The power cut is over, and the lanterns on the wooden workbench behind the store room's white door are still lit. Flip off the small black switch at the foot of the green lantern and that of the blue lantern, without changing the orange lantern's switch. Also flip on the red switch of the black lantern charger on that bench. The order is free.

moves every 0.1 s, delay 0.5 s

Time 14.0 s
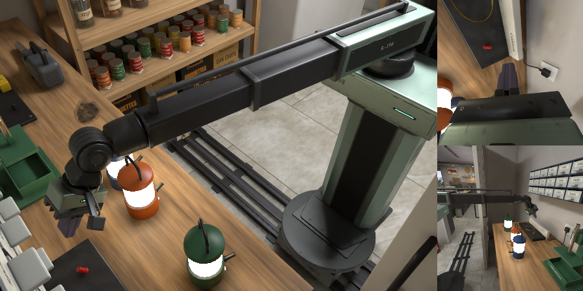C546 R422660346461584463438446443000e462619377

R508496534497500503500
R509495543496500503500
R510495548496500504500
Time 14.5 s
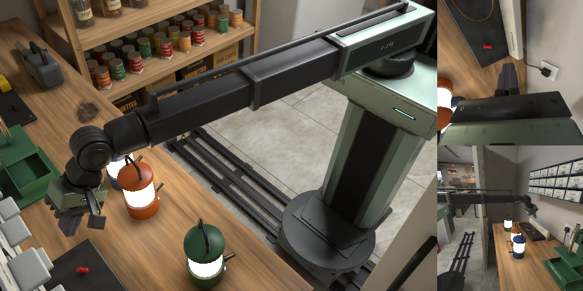C546 R422660347460584463439446442000e463619378

R510494549496500504500
R510494550496500504500
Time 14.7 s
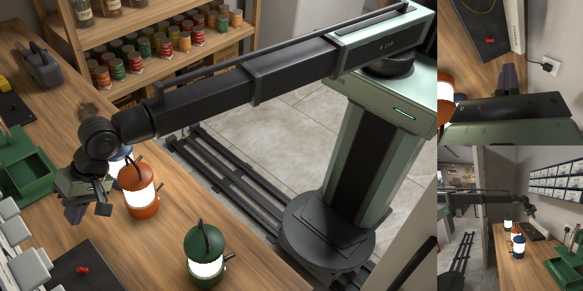C546 R424659355458582461440443444000e466619386

R511494550496500504500
R511494549496500504500
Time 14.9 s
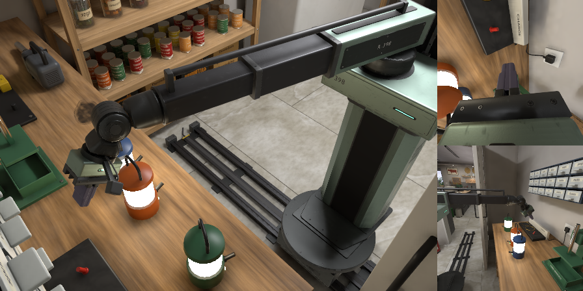C546 R426658366456580459442440446000e470619397

R510494549497500504500
R510494549497500504500
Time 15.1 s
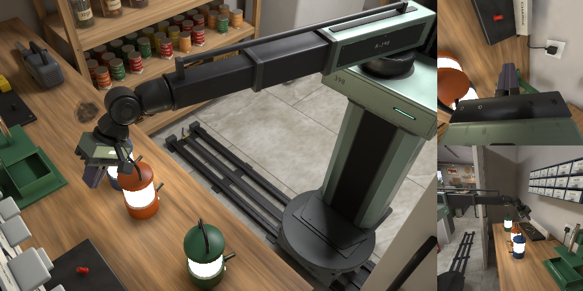C546 R428657374454578457443438447000e474619408

R511493549496500504500
R510493548496500504500
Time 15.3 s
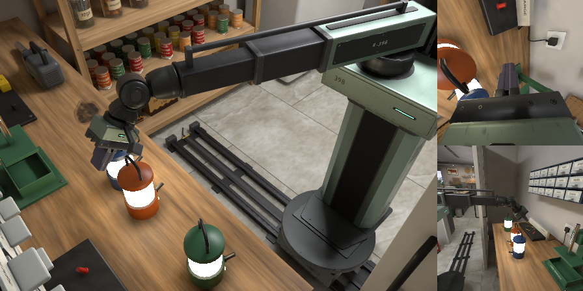C546 R431655388451575454446433449000e477619419

R509494546497500504500
R508495537498500503500
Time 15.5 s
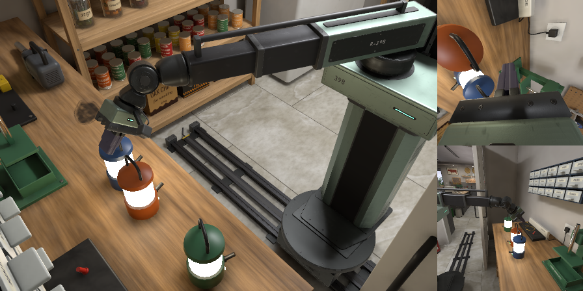C546 R433654399449572452448430451000e481619430

R506496527498500502500
R503498515
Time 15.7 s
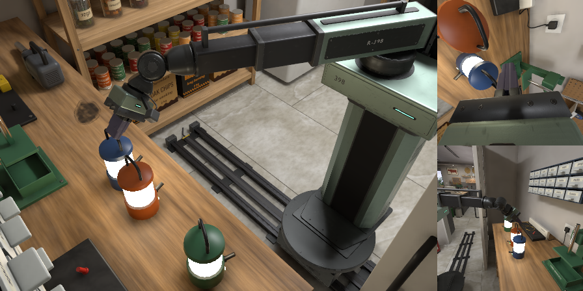C546 R435653408448569451449428452000e485619441

hold
hold
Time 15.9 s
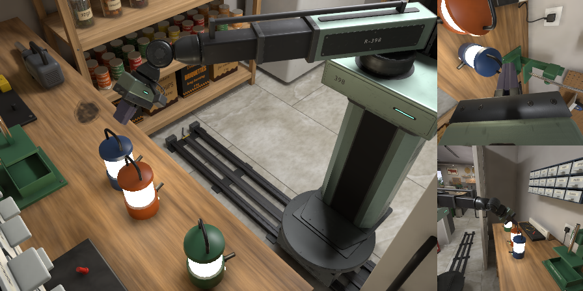C546 R437651421445565448452424455000e489619451

hold
hold
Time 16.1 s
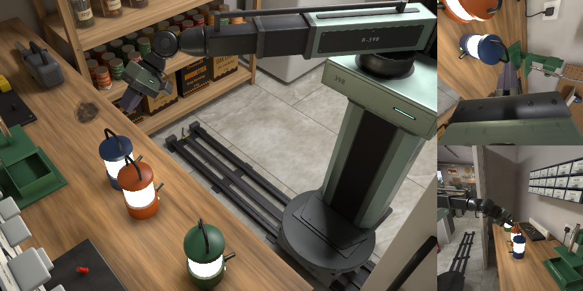C546 R439649430443563447454422457000e491619459

R500501500
R500504500e501505500
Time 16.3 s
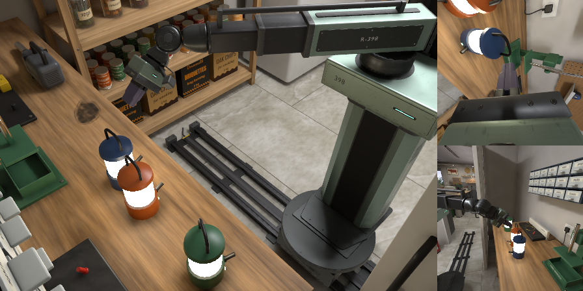C546 R440649434443562446455421458000e492619463

R500510500e501511500
R500516500e501517500
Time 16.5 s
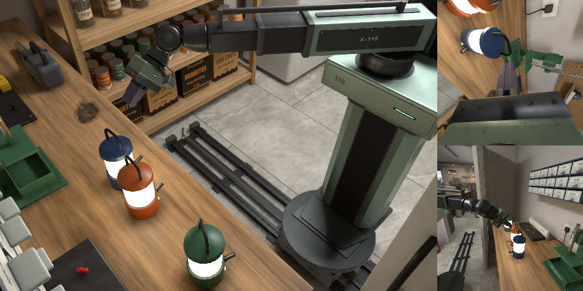C546 R440649434443562446455421458000e492619463

R500521500e500519499
R500525500e500521499
R500528500e499522498
